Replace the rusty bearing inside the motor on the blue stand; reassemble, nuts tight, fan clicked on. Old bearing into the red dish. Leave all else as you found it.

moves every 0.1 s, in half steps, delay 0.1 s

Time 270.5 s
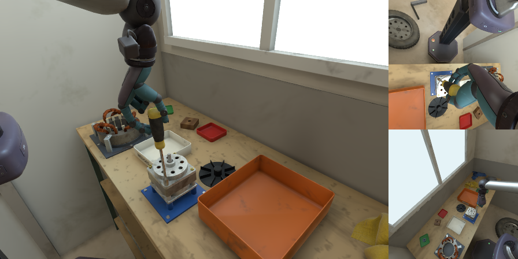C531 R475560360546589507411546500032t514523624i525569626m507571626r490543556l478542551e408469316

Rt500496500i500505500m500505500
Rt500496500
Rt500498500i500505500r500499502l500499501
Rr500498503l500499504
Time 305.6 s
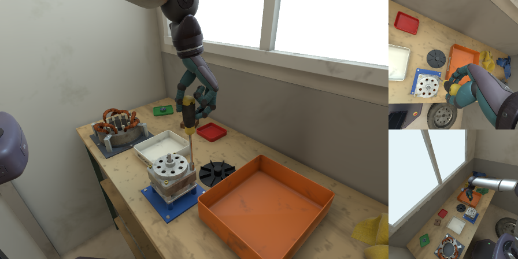C531 R494560375456588482586547520033t515524624i524571625m506572625r490543556l478542551e418466346

R484498506499330502500e523528436
R483498503499330502500
R483498499499330502500
R484498497499330502500
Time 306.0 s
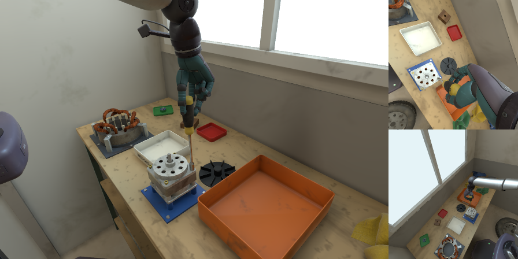C531 R494560376491588454530547583033t515524624i524571625m506572625r490543556l478542551e421469336

R484500493499330502500
R486500492500330500500e523544449
R488498488500330500500e524544452
R491498487500332500500e523544455
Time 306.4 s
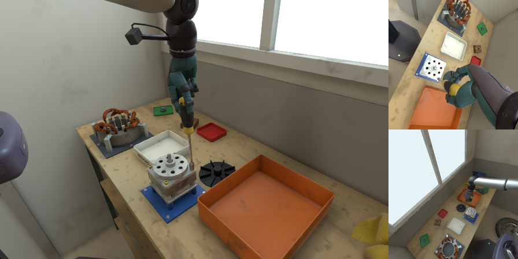C531 R493560375526588461464547581033t515524624i524571625m506572625r490543556l478542551e424474328

R494498484498332499500e521540463
R495498487498350499500e518534471
R499498488498372499500
R499500493498412499500
